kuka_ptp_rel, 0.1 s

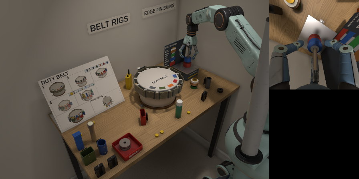R joints 22 52 55 3 66 -25, 606 -242 160, 1 0 -100, 100 5 1, 66, tips 0 -41 147, 36 20 147, -35 21 146. Torso joints 284. Camera -252 790 832, 67 -45 -59, -58 -81 -4

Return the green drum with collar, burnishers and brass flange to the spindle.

PTP_REL {A1 0.08, A2 -0.97, A3 -1.39, A4 -0.04, A5 2.37, A6 0.06}
